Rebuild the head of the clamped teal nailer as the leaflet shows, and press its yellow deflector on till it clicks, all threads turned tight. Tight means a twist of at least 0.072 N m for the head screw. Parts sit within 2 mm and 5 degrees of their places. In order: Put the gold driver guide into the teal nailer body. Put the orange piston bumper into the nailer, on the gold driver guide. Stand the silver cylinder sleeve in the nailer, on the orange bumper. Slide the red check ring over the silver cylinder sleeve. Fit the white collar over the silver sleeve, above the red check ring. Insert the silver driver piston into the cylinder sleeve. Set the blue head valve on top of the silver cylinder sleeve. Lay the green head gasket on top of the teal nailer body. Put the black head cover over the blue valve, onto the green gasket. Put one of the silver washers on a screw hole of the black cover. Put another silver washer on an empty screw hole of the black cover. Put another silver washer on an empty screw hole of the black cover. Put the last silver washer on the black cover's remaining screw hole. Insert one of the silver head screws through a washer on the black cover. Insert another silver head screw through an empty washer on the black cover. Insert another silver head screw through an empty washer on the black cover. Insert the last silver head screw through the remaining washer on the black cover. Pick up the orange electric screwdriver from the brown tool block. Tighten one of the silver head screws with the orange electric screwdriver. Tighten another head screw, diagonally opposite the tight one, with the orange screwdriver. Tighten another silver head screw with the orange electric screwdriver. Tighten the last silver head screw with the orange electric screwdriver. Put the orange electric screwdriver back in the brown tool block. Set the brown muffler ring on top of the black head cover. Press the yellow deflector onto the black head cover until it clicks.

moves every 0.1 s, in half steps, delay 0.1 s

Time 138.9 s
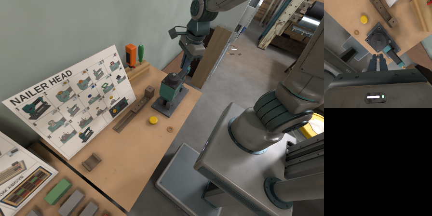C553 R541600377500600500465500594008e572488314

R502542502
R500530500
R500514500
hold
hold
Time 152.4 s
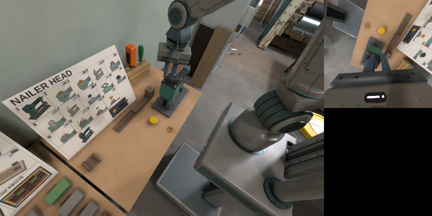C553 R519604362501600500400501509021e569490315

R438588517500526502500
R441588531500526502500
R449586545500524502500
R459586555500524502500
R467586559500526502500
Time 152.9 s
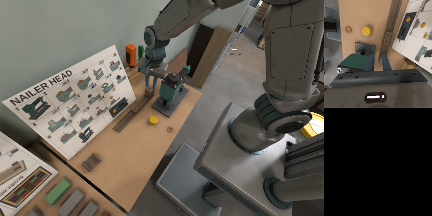C553 R506624369500600500404500528021e548502319

R473588559500526500500
R483588548500524500500
R493584534500520502500e453562535
R502574520500518502500e467550525
R506560508502514502500
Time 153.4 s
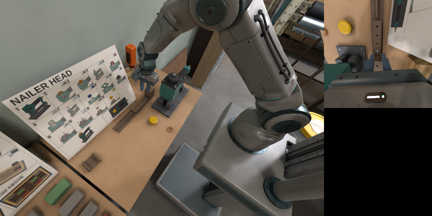C553 R502648381500600499413501549021e530522331

R508544500502510502500
R506528498500506500500
R506516498
hold
R500500500
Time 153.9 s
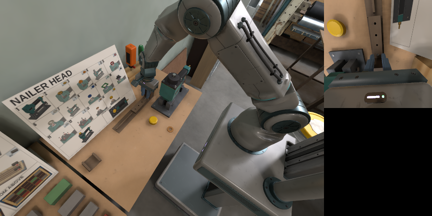C553 R503655381500600500415500553021e528526333

hold
hold
R500512500
R500522500
R500526500
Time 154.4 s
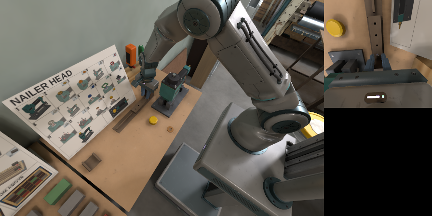C553 R503656381500600500415500553021e528526333

R500520500
hold
R500504500
hold
R500502500500500502486
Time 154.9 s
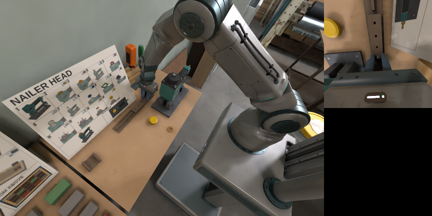C553 R503660381500600500415500553021e526529335

R500500500
hold
hold
R500500500500500500497
R500500500500500500504
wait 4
R500482502
R498460502500502500500
R496434504500508500500
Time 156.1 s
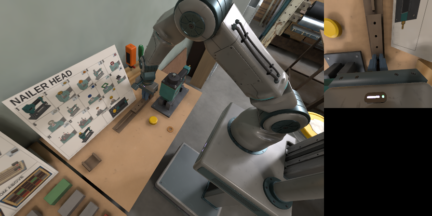C553 R503657381499600500415499553008e528527334

R496418502500516498500
R500400500500526498500
R508390496500532498500
R520388492500536500500
R530390489500536500500
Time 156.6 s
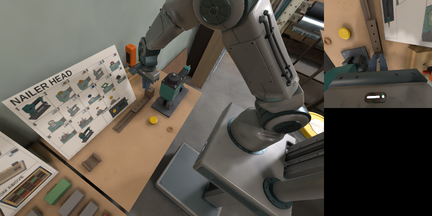C553 R503637381500600500425500566008e534516326

R540394483500536498500
R546396479500536498500
R553402477500536498500e567444451
R557410475500534500500e571448456
R553438475500530498500e561460467
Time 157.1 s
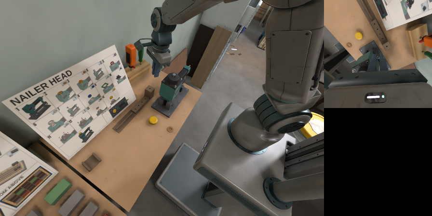C553 R513610377499600500450499586008e550500314

R544474479500526498500e542474481
R526516489500516498500e508496494
R510542496e480512504
R502546500
R498532500
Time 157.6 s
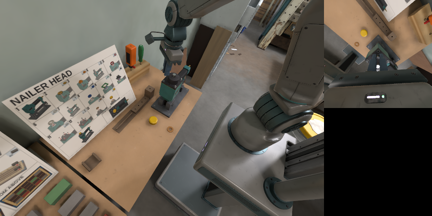C553 R522607372500600500466500594008e556496310

R502516500
hold
R500500500
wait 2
R500502500
R498506502
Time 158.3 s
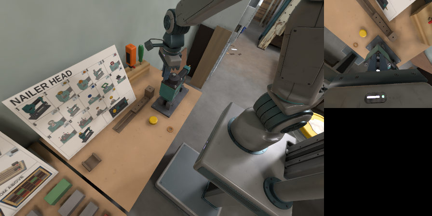C553 R522610372500600500466500594008e554497311

R498510502
R498508502
R500506500
R500504500
R500506500
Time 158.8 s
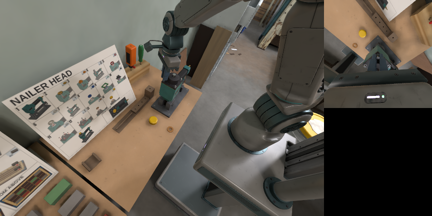C553 R521612373500600500466500594008e553498311

R500510500
R500512500
R500512500
R500508500
hold
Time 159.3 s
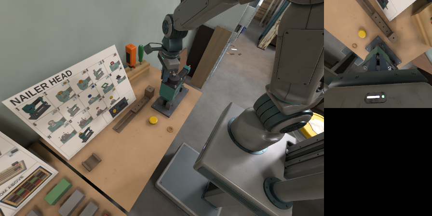C553 R521614372500600500466500594008e552499312

R500500502
hold
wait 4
R500500502500500500510
R500500502500500500507
hold
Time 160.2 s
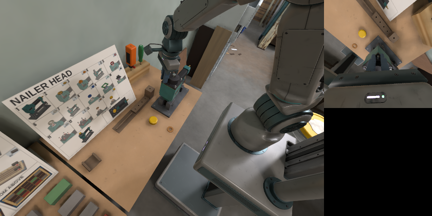C553 R521615373500600500466500594015e552499312

hold
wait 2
R500484500
R500464500
R500442500
R498430504500498500500
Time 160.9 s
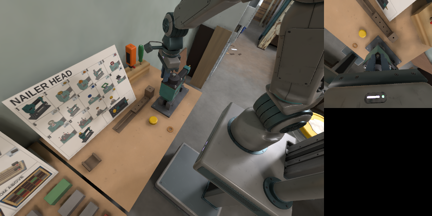C553 R521611373500600500466500594015e554497311

R482430522500492500500
R461438543500484500500
R443462563500478500500
R434482575500474500540
R430496581500474500540
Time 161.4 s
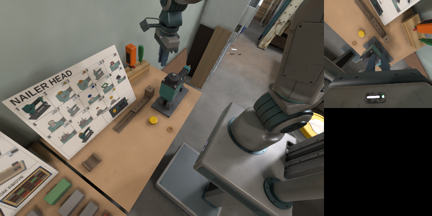C553 R513596382500600500455500589016e553498316

R428500582500474500530
R428504580500474500500
R428506578500474502500
R430508579500476502500
R430510579500476502500
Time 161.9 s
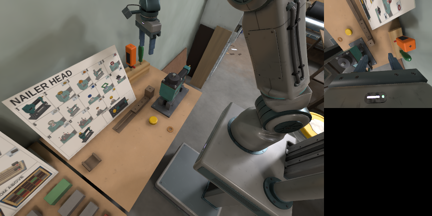C553 R495596402500600500436500577060e538513333

R436514573500476502500
R443518565500478502500
R455522551500482502500
R465526539500486500500
R477526524500490500500
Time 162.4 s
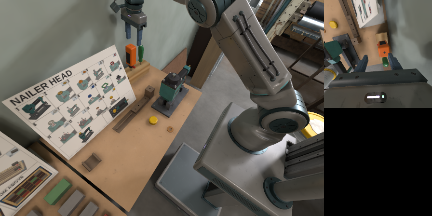C553 R481600419500600499423501563060e532529349

R490522512
R496512502
hold
hold
hold
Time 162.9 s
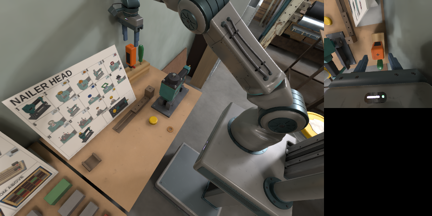C553 R479604421500600499421501561060e531532351

R502516500502498502500
R502534500502496502500e492506492
R500554500500496502500e488516494
R498566500
R500572500
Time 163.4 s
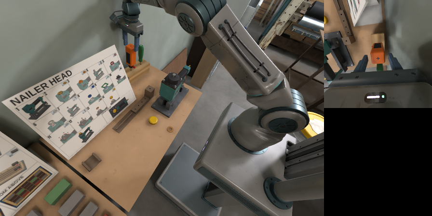C553 R479612421499600500419499559060e529533350

R500570500
R498554500
R500540500
R502520500
R502510500
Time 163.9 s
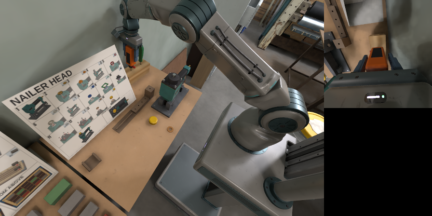C553 R479626421499600500419499559060e527540352

hold
hold
R500500500500500500460
R500500500500500500460
R500500500500500500460
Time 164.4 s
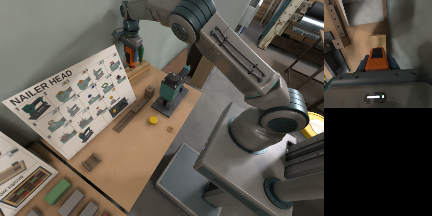C553 R479627421499600500419499559042e527540352

R500500500500500500490
R500500500500500500490
R500500500500500500490
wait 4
R500482500
R500464500
R500436500
R502416500
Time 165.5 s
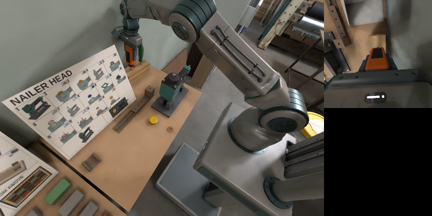C553 R479623421499600500419499559042e528537351

R500398500
R506394496
R526402483
R549414465e531424451
R569428451e537416435
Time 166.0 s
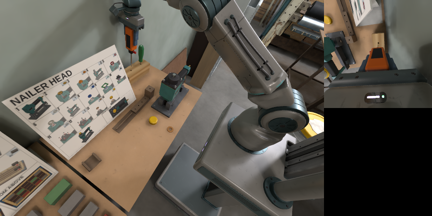C553 R482599419499600500419499559042e534523346

R577436446e547416435
R579444446
R583446444
R583450442
R583452442
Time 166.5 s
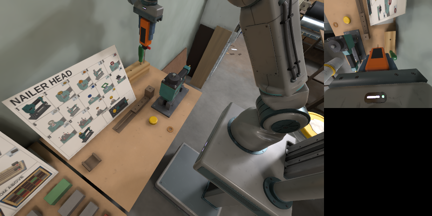C553 R501584405498600500419499559042e549503330

R583454442
R583456444
R579462446500500498500
R573470450
R561484459
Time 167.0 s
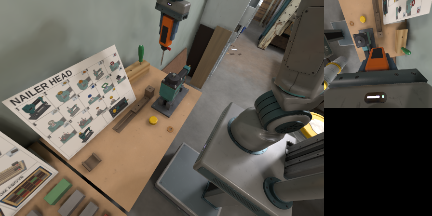C553 R522574391499600500419499559042e572489320

R547498469
R526510481
R510516492
R502512498
hold
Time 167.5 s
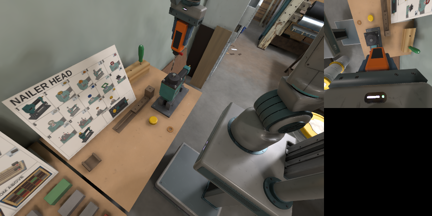C553 R530574385499600500419499559042e580486319

hold
hold
hold
R500502500
R500506500
R498508500
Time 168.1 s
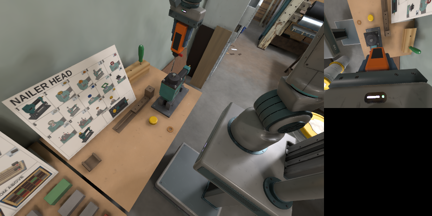C553 R530576385499600500419500559042e580486319

R498508500
R500508500
R502508500
R502508500
R500512500
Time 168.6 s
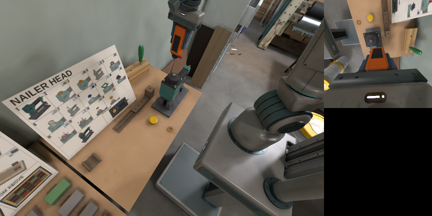C553 R530578385499600500419500559042e578486319

R500514500
R500516500
hold
R500516500
hold
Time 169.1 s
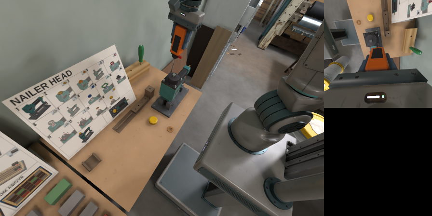C553 R530578385499600500419499559042e578486319

hold
R500516500
hold
R500516500
hold
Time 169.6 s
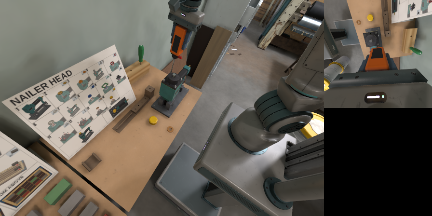C553 R530578385499600500419499559042e578486319

R500516500
hold
R500516500
R500516500
hold
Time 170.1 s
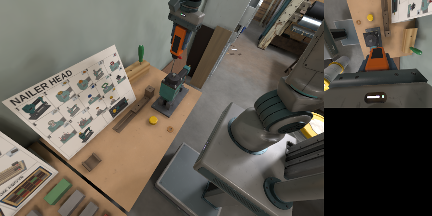C553 R530578385499600500419499559042e578486319

hold
R500518500
hold
hold
hold
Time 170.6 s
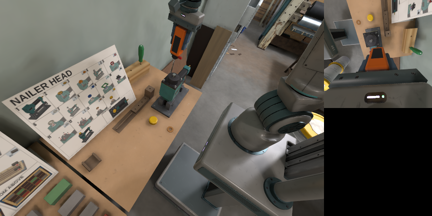C553 R530578385499600500419499559042e578486319

hold
hold
hold
hold
hold
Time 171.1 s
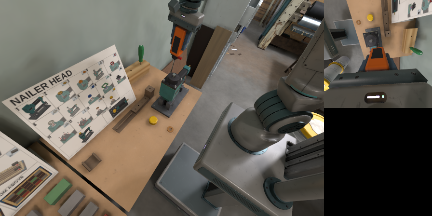C553 R530579385499600500419499559042e578487319

hold
hold
hold
hold
hold
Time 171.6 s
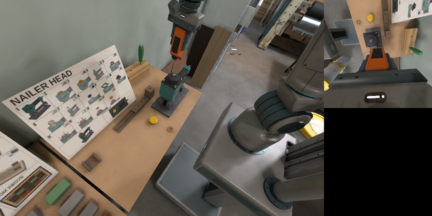C553 R530579385499600500419499559042e578487319

hold
hold
hold
hold
hold
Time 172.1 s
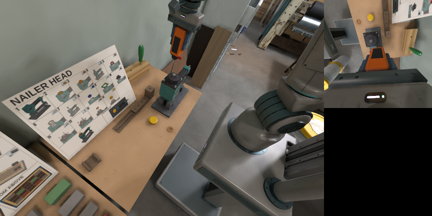C553 R530579385499600500418499558042e578487319

hold
hold
hold
hold
hold
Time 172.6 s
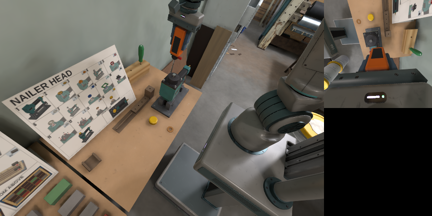C553 R530579385499600500418499557042e578487319

R500502500
R500490500
R500474500e504498494
R502454498
R504428488
R511418470
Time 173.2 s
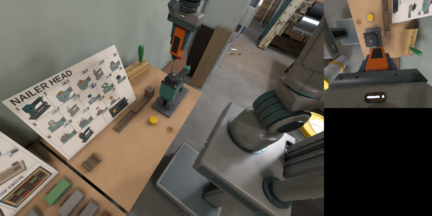C553 R529574385499600500419500559042e582485318

R515444442
R518466418
R522498414
R517526432
R509546458
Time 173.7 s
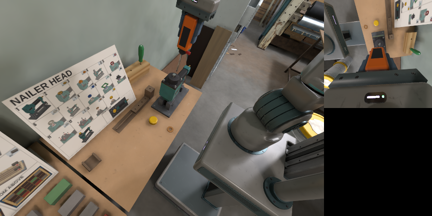C553 R533564370499600500419499559042e602482320

R502548478
R502538492
R502526498
R500512500
hold
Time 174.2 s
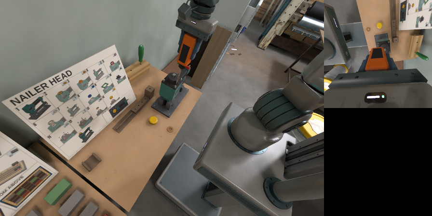C553 R534575364499600500419500559042e603482320

hold
R500502500
R500506500
R500508500
R500508500
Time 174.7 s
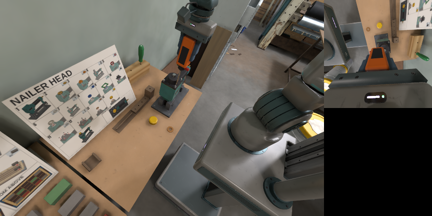C553 R534576364499600500419500559042e602483320

R500508500
R500508500
R500508500
R500512500
R500514500
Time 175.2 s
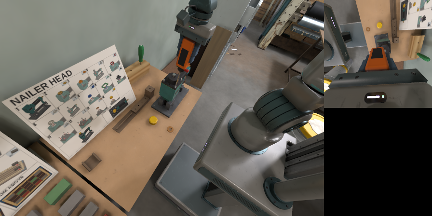C553 R534578364499600500419500559042e601482319

hold
R500516500
hold
hold
hold
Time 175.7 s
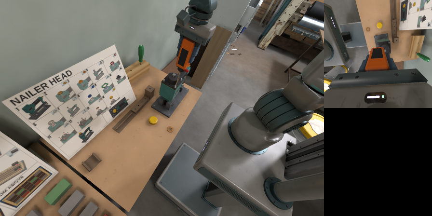C553 R534578364499600500419500559042e600483319

R500516498
hold
R500516500
R500516500
hold
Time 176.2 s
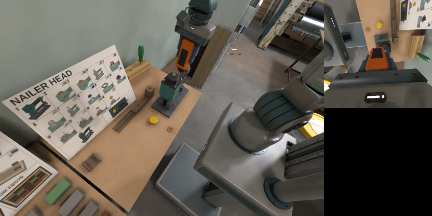C553 R534578364499600500419500559042e600483319

hold
R500516500
hold
R500516500
hold
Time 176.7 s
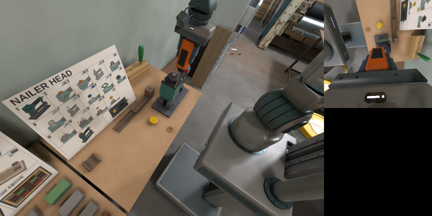C553 R534578364499600500419500559042e600483319

R500516500
hold
R500516498
hold
R500516500
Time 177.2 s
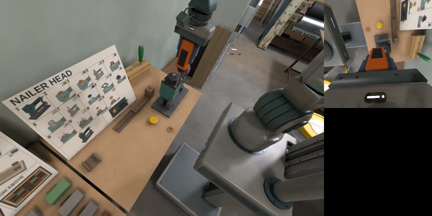C553 R534579364499600500419500559042e600483319

R500516500
hold
hold
hold
hold
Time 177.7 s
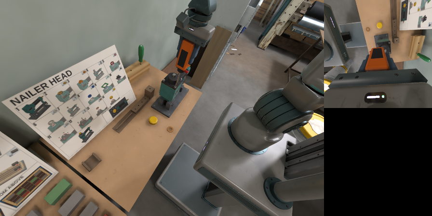C553 R534579364499600500419500559042e600483319

hold
hold
hold
hold
hold
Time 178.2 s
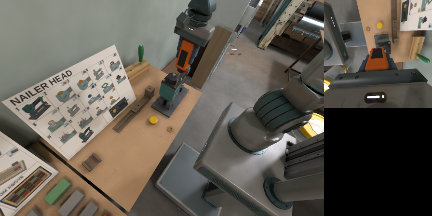C553 R534579364500600500418500557042e600483319

hold
hold
R500500500
R500488500
R500468500
R502444502
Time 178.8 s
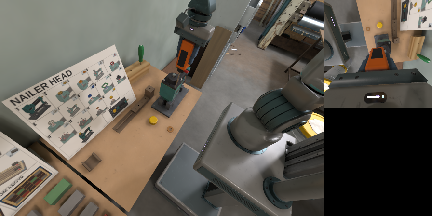C553 R534579364500600500419500558042e601483319

R512414518
R527420535
R533462555
R537502561
R529536545
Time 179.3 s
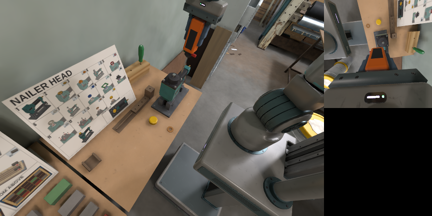C553 R540566374499600499419500559042e607483321

R515550524
R504546508
R502530502
R500514500
R502504500
